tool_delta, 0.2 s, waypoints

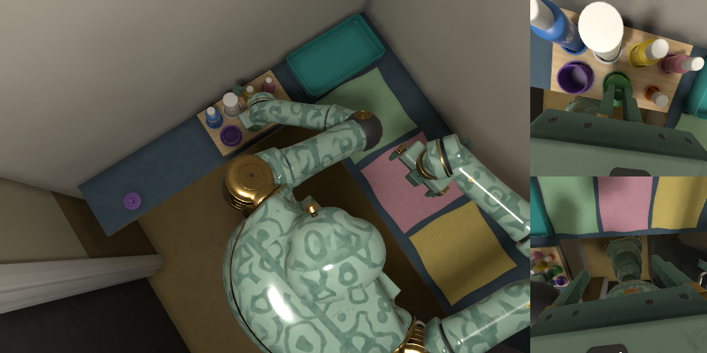R 358 1060 173, 0 100 0, 68 0 -73, 110. L -26 1371 410, -13 97 20, 84 0 55, 15. Base. Camera 1472, 1 99 16, 100 -1 0

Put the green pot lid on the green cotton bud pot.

R500499500 L500501501500499501522
